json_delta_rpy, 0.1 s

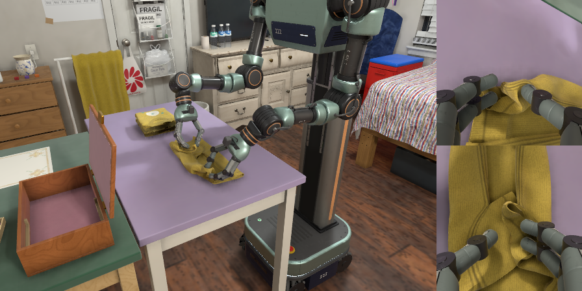R 513 -74 37, 10 50 -86, 100 -4 9, 26, tips 0 -22 146, 12 21 147, -12 21 147. L 537 138 42, 66 -31 -68, -2 -91 40, 27, tips 0 23 145, 12 -21 147, -12 -21 147. Base. Camera 914 889 563, -42 -78 -46, -87 49 -3

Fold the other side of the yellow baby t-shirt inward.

{"right": {"position": {"x": -1.6, "y": -0.1, "z": -0.1}, "grip": 0.26, "thumb": {"thumb_x": 0.0, "thumb_y": -2.8, "thumb_z": 0.0}, "index": {"index_x": 0.0, "index_y": 2.5, "index_z": 0.0}, "middle": {"middle_x": 0.0, "middle_y": 2.1, "middle_z": 0.0}}, "left": {"position": {"x": 0.7, "y": 2.2, "z": 0.6}, "grip": 0.27, "thumb": {"thumb_x": 0.0, "thumb_y": 1.3, "thumb_z": 0.0}, "index": {"index_x": 0.0, "index_y": -1.0, "index_z": 0.0}, "middle": {"middle_x": 0.0, "middle_y": -1.0, "middle_z": 0.0}}}
